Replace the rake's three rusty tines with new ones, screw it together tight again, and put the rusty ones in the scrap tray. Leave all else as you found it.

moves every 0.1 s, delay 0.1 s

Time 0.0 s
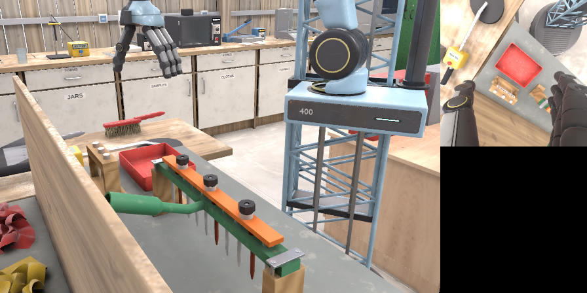C521 R447549531500600500591500459152t500408676i530590678m500590678r470590678e546421546

hold
R502501494500510500500t500503500i500497500m500497500r500497500
R505502486500525500500t500507500i500493500m500493500r500493500
R508503480500535500500t500510500i500490500m500490500r500490500
R509503479500538500500t500510499i500490499m500490499r500490499
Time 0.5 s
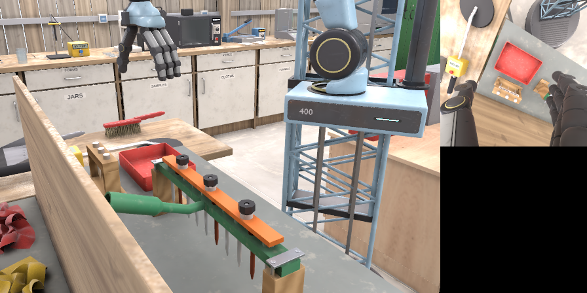C521 R448550527500600500579500439148t500413677i530584679m500584679r470584679e546421544

R509504479500538500500t500509499i500490499m500490499r500490499
R508504478500538500500t500507500i500490500m500490500r500490500
R508504478500539500500t500507500i500490500m500490500r500490500
R509503479499539500500t500507500i500489500m500489500r500489500
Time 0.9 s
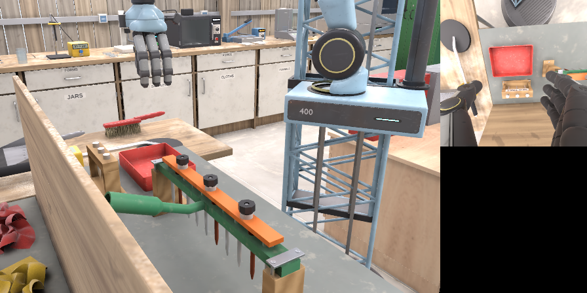C521 R452552518500600500535500406125t500423676i530571678m500571678r470571678e548420539

R509504479499538500500t500507500i500489500m500489500r500489500
R509504479500538500500t500508499i500489500m500489500r500489500
R508504479500538500500t500508499i500489500m500489500r500489500
R508503479500538500500t500509500i500489500m500489500r500489500
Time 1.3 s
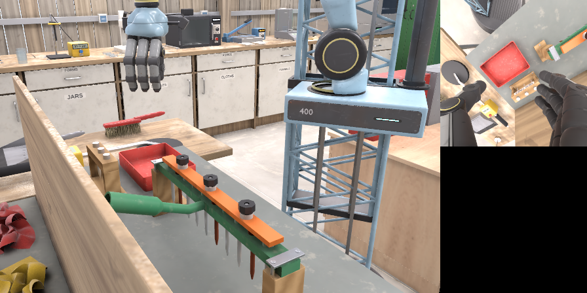C521 R456553509500600500479500402102t500432676i530558678m500558678r470558678e549420534

R508503480499537500500t500509500i500489500m500489500r500489500e501500495
R508503479499537500500t500510500i500488500m500488500r500488500e501500496
R508504480500537500500t500511500i500488500m500488500r500488500
R508504479500537500500t500510500i500488500m500488500r500488500
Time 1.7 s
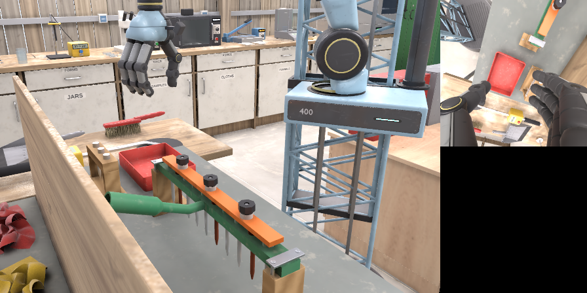C521 R459555501500600500431500427078t500442676i530544678m500544678r470544678e549419531

R508504479499537500500t500510500i500489500m500489500r500489500
R508503480499537500500t500511500i500495500m500495500r500495500
R508503480500537500500t500511500i500495500m500495500r500495500
R508504479500537500500t500512500i500496500m500496500r500496500
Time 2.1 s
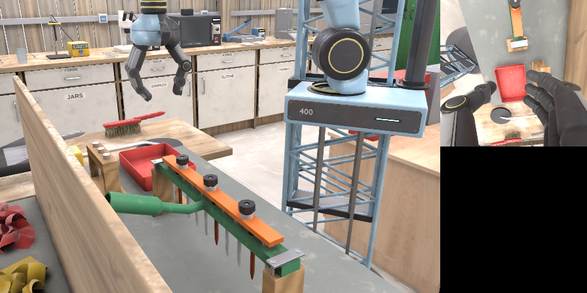C521 R462556492500600500404500473056t500454676i530533678m500533678r470533678e550419528

R508505479500537500500t500512500
R508504480499537500500t500506498i500496499m500496499r500496499
R509504480499537500500t500501500i500499500m500499500r500499500
R509504480500537500500t500502500
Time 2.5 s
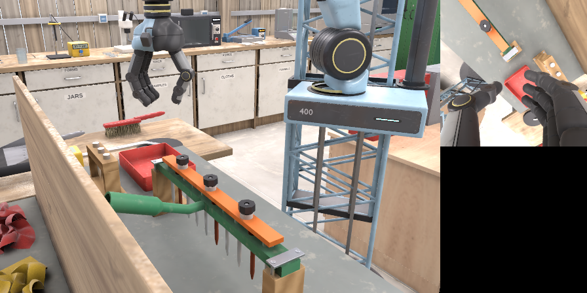C521 R466558484500600500404500527040t500465675i530529678m500529678r470529678e550420524

R508504479500537500500t500504500i500499500m500499500r500499500
R507504480500537500500t500515496i500493498m500493498r500493498
R508505480500537500500t500501500i500501500m500501500r500501500e497501494
R508505480500538500500t500499501
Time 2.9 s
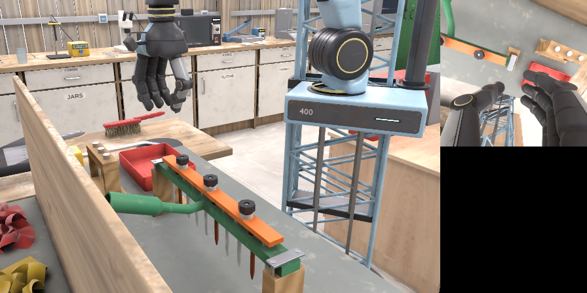C521 R469560475500600501431500573030t500472674i530525677m500525677r470525677e549420520

R507505480499538500500
R508505479499537501500
R508506480500537500500
R508506480500538500500
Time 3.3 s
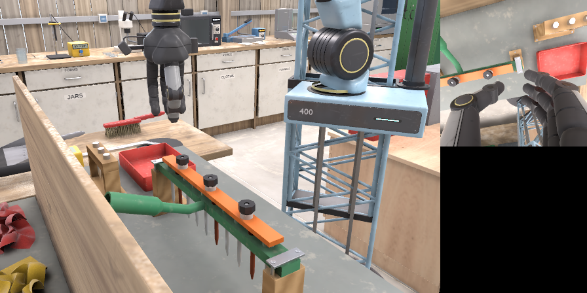C521 R472562467500600500479500598037t500469676i530529678m500529678r470529678e548421516

R508506479500539500500
R509506479500539500500
R508507479499538500500
R506507484499531500500
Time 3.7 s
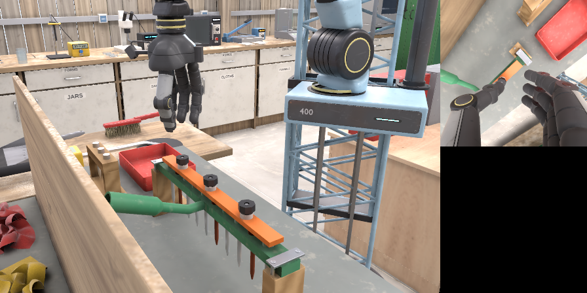C521 R476565458500600501535499594037t500469676i530529678m500529678r470529678e548422511

R504504491500519500500
R502502496500510500500
R501502497500507500500e497500501
R501502497500506500500
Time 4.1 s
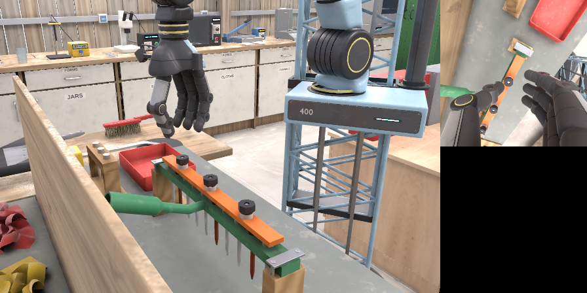C521 R477567454500600500558500581037t500469676i530529678m500529678r470529678e547422507

R501501497500506500500
R502501497500506500500
R502502497500506500500
R502502497500506500500
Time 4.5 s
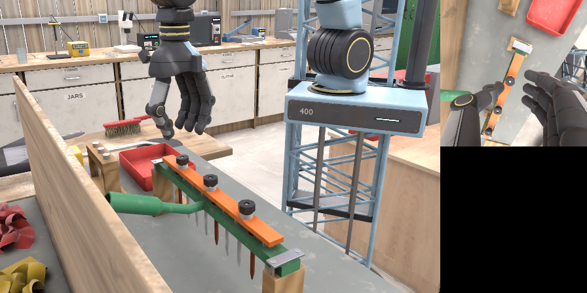C521 R478567453500600500565500576037t500469676i530529678m500529678r470529678e547422507

R501502496500507500500e505501490
R501502497500507500500e508501486
R502502496500506500500e509501484
R501502497500506500500e510501484
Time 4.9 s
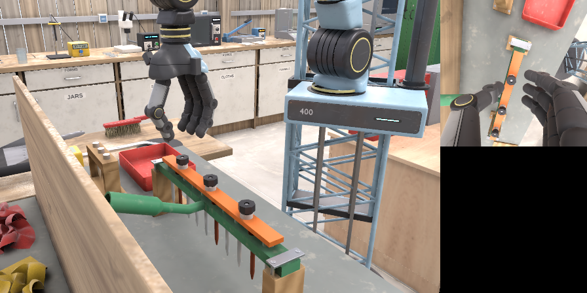C521 R478568451500600500572499569037t500469676i530529678m500529678r470529678e548423504

R501502497500506500500e511502483
R501502497500507500500e511502483
R501501497500507500500e511502482
R501502497500507500500e511502481
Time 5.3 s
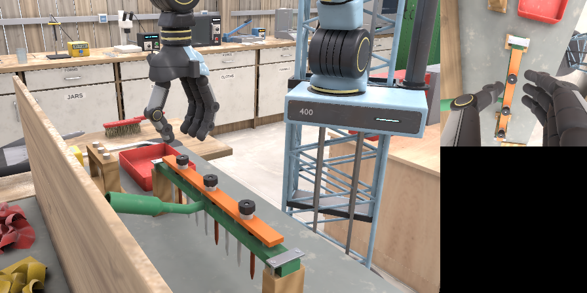C521 R479569450501600500579499562037t500469676i530529678m500529678r470529678e552424497

R502504497500508500500e512504479
R501505498500509500500e513505477
R501505498500509500500e513506476
R501505498500509500500e513507476
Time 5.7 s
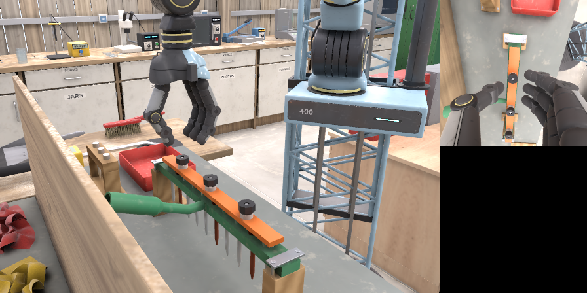C521 R479571449501600500586500552037t500469676i530529678m500529678r470529678e557425488

R501505498500509500500e513508476
R501505498501509500500e513508476
R501504498501508500500e511507479
Re507505488
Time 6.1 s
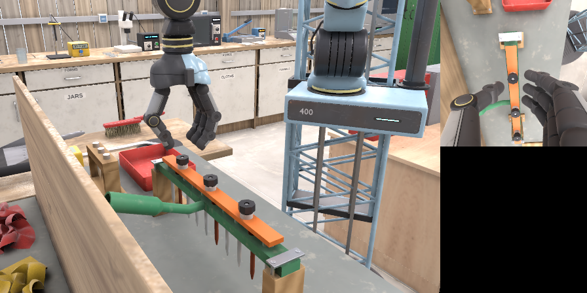C521 R480573448501600500592499540037t500469676i530529678m500529678r470529678e562428478

hold
hold
hold
R499507501e501504491
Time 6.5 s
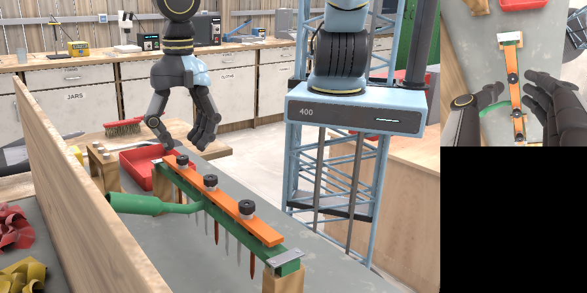C521 R480573448501600500593499538037t500469676i530529678m500529678r470529678e564430475

R498513502e501509481
R498517501e502512477
R499517500e502512477
R500515501e501511481
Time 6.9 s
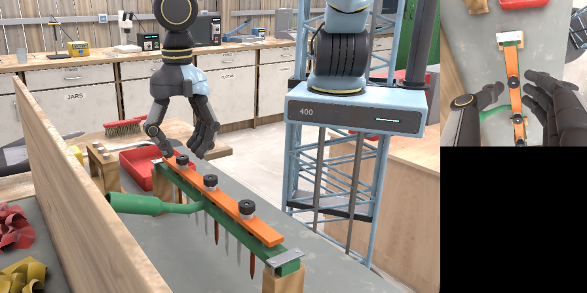C521 R479578448501600501593499538037t500469676i530529678m500529678r470529678e564433469

R500512500e501508486
R500507500e501505492
Re501501497
hold
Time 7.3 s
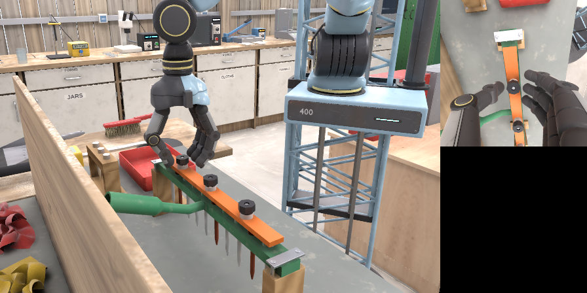C521 R479583449501600501593499538037t500469676i530529678m500529678r470529678e565437462

hold
R500500500500499500500t500502500i500499500m500499500r500499500
R500500500499498500500t500505500i500496500m500496500r500496500
R500500500499497500500t500508500i500492500m500492500r500492500
R500500500500496500500t500510500i500490500m500490500r500490500
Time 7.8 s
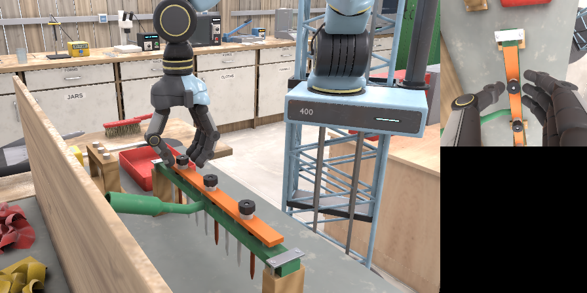C521 R479583449501600500592500540032t500471676i530527678m500527678r470527678e564436463

R500500500500496500500t500502500i500499500m500499500r500499500
R500500500500495500500t500506497i500500499m500499499r500500499
R500500500500486500500t500513494i500497498m500495497r500497498
R500500500500475500500t500515494i500495498m500493497r500495498
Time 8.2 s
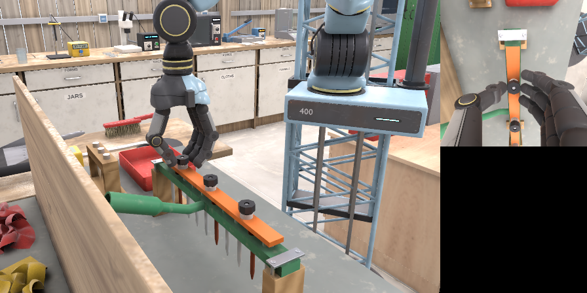C521 R479583449501600500588500547025t500475676i530522677m500524678r470522677e564436464

R501499501500463501500t500515494i500495498m500492497r500495498
R501499502500454501500i500496499m500490497
R501499501500449500500t500515495i500496499m500488497r500496499
R501499501500448500500r500497500
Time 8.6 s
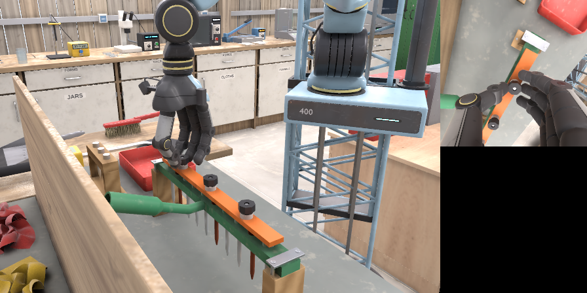C521 R479583448500600500550500587022t500479674i530517675m500524677r470517675e560433469

R501499501500449500500m500488497r500497500
R501499502500450500500i500498500m500486496r500498500
R500499502500450500500t500515495r500498500
R500499502500450500500i500498500
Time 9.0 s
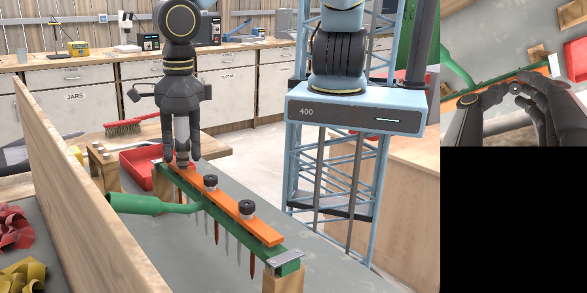C521 R479583448500600501479500598021t500480674i530514675m500524678r470514675e555431477

R499499502500450500500m500485496
R499500502500451500500t500515494r500499500
R498500502499451500500i500499500m500484496r500498500
R498500501499450500500i500499500
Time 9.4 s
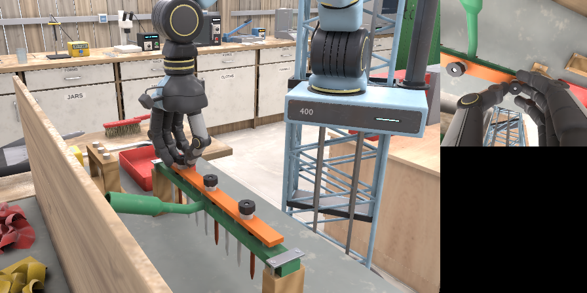C521 R480582448500600501420500560021t500480675i530513675m500524678r470513675e551429483

R498500501500450500500r500499500
R498500501500451501500
R497500500500451500500t500516494
R497500500500450500500
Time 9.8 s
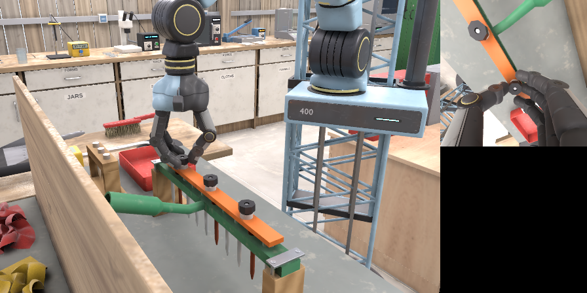C521 R480582449499600500400499494021t500480675i530512675m500524678r470511675e547428489

R497500499500450500500
R498500499499451500500
R498500498500451500500
R498500498500450500500
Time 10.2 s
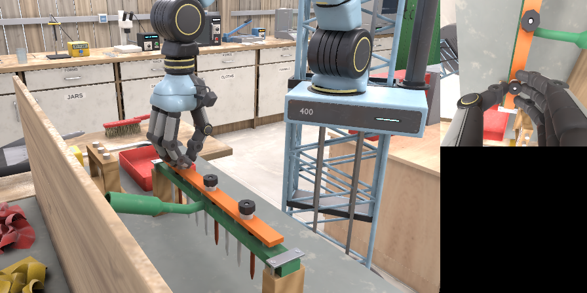C521 R479582449500600500429500430021t500479675i530512675m500524678r470511675e543427494

R498500498500450500500
R499500498500450500500m500485495
R499500498500450500500
R499500498500451500500
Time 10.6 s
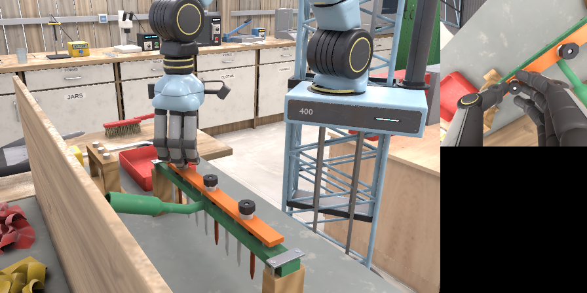C521 R479582449500600500492500400021t500479675i530512675m500524678r470511675e540427498

R500500497500451500500
R501500497500450500500
R501500498500450500500
R501500498500450500500
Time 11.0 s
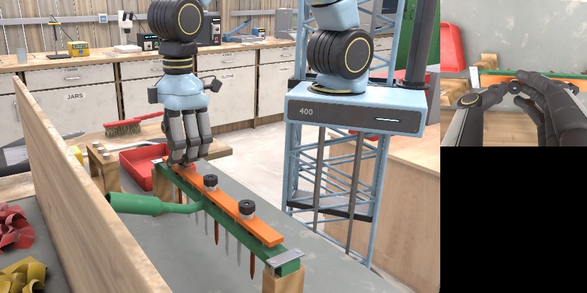C521 R479582449500600500559500420021t500479675i530512675m500524678r470511675e536427503

R501500498500450500500
R502500499500451500500
R502500499500451500500
R502500499501450500500
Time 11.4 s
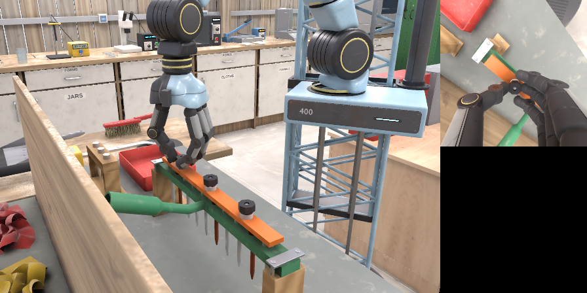C521 R478582449500600500597500478021t500479675i530512675m500524678r470511675e532428508

R502501499501450500500
R502501500500451500500
R502500501500455500500
R502500501500461500500
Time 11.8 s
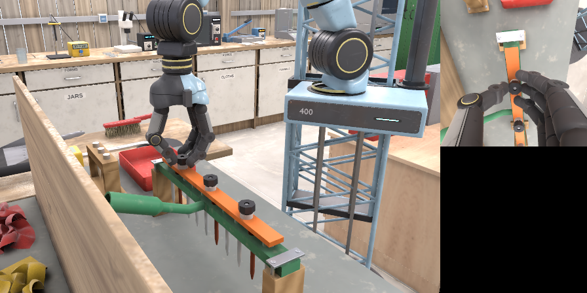C521 R478582448500600500589500546021t500479675i530512675m500524678r470511675e527429512

R502501501501465500500e488505514
R502500501500471500500
R501500502500484499500
hold
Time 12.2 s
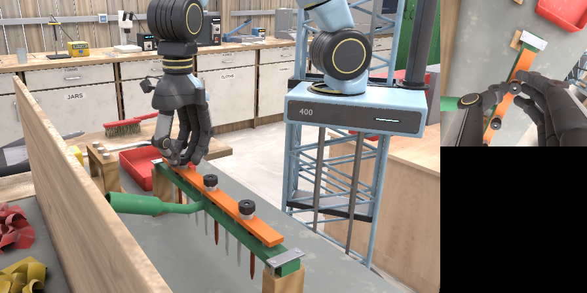C521 R479582448500600500559500581021t500479675i530512675m500524678r470511675e523431518

hold
R500500500500500500500
hold
Ri500499500m500482494r500499500
hold
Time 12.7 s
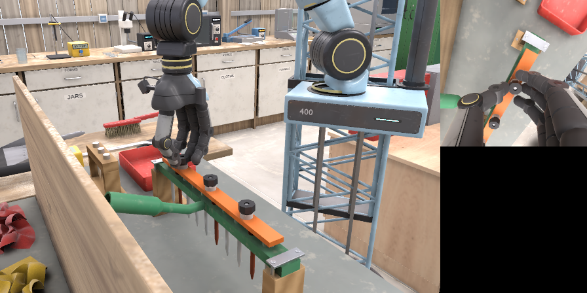C521 R479582448500600500558500582021t500480675i530512675m500525679r470511675e522432518

R500500500
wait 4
R501500502500501500500t500509497m500489497
R502500503500503500500t500501500m500499500e499500504
R502501503500504500500t500499500i500501500m500501500r500501500e499500504
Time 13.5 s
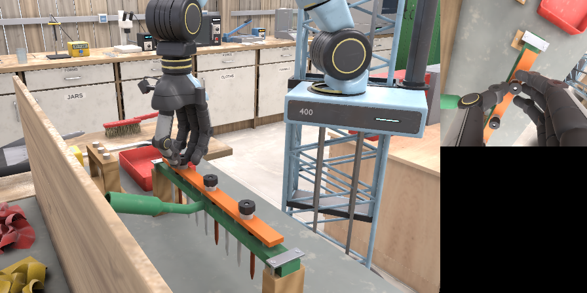C521 R479582448500600500559499581022t500480676i530511675m500525679r470510675e522432518

R501501502500504500500e500500502
R501501501500503500500t500501499i500502500m500502500r500502500
R500501501500505500500t500501499i500502500m500502500r500502500
R500500501500514500500t500497499i500505500m500505500r500505500
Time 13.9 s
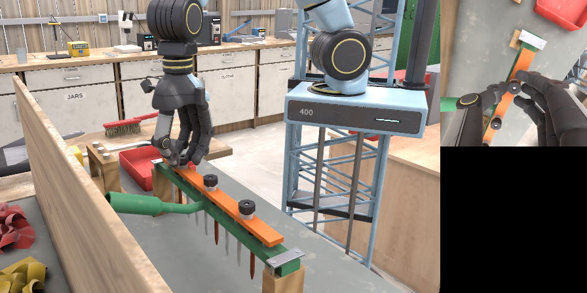C521 R479582448500600500563500578026t500477676i530512675m500526679r470512675e522432519

R501500501500524500500t500492500i500512502m500507500r500513502
R501500500500536500500t500490500i500514503r500514503
R500500500500544500500t500491499i500511502m500502499r500512502
R500500500500548500500t500497500i500507501m500499499
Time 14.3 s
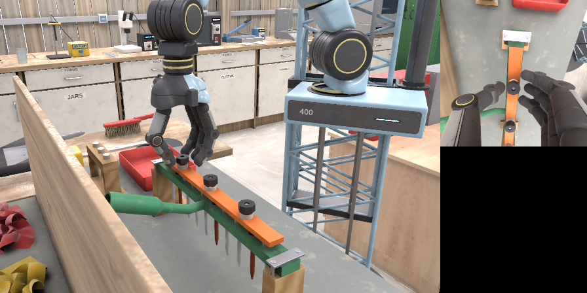C521 R479582449500600500589500546040t500469676i530524677m500533679r470524677e524431516

R500500500500549500500m500498500
R500499500500549500500t500502501i500502501m500498500
R500499500500549500500m500498500
R500500500500549500500t500501500r500501501
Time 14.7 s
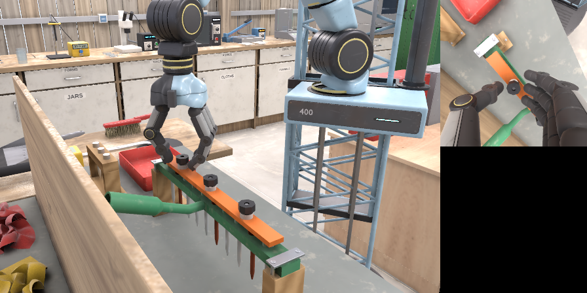C521 R479582449500600500597499477040t500468676i530529678m500531678r470529678e529429511

R500500500500549500500
R500500499500549500500
R500499500500549500500
R500499500500548500500
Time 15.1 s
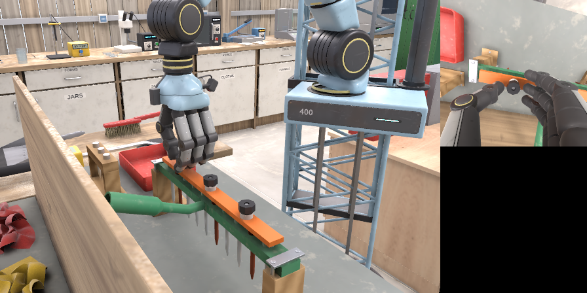C521 R479582449500600500558499418038t500468676i530529678m500530678r470530678e534428505

R500500500500548500500
R501501500500549500500
R501500500500549500500
R500500500500548500500
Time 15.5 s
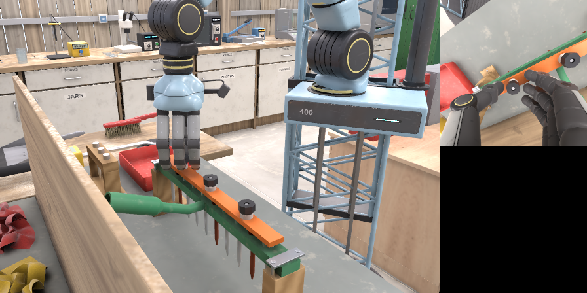C521 R479582449500600500491500400038t500468676i530529678m500530678r470530678e538427501

R500500500500547500500
R500500500500546500500
R500500500500546500500
R500500500500547500500
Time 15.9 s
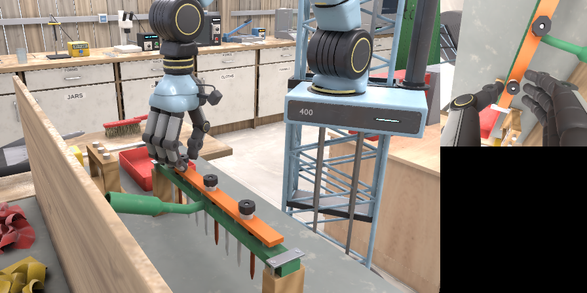C521 R479582449500600500430500429038t500468676i530529678m500530678r470530678e541427496

R500500500500547500500
R500500500500547500500
R501500500500547500500
R500500500500548500500
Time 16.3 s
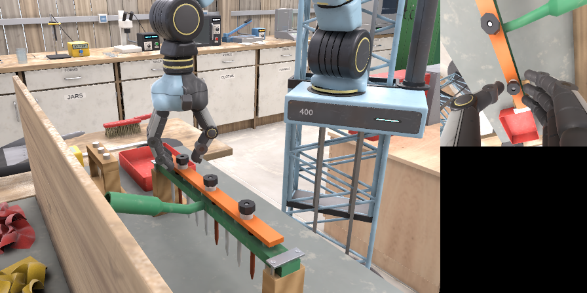C521 R479582449500600500400500490038t500468676i530529678m500530678r470530678e545428491

R500500500500549500500
R500500500500549500500
R500500500500549500500
R500499500500548500500
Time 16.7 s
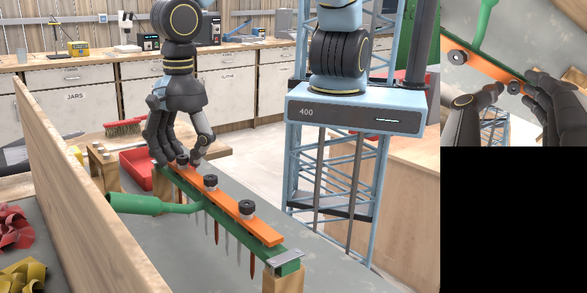C521 R479582449500600500418500558038t500468676i530529678m500530678r470530678e549428486

R500500500500548500500
R500500500500549500500
R500500500500549500500
R501500499500549500500
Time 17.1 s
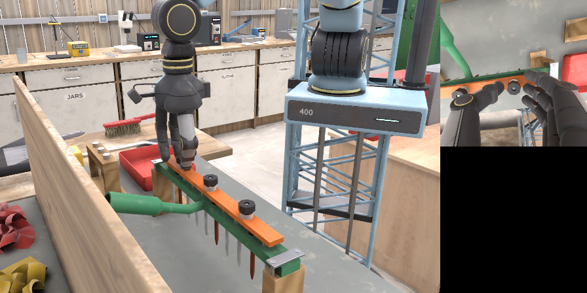C521 R479582449500600500476500597038t500468676i530529678m500530678r470530678e553430481

R501500500500549500500
R500500500500549500500
R500500500500550500500
R500500500501550500500
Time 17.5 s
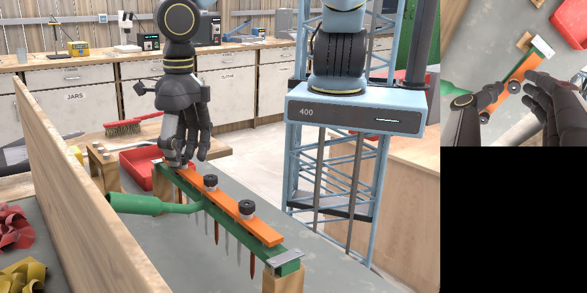C521 R479582449500600500546500589038t500468676i530529678m500530678r470530678e558431474

R500501500501551500500
R499500500500546500500
R500500500500528500500
R500500500500510500500
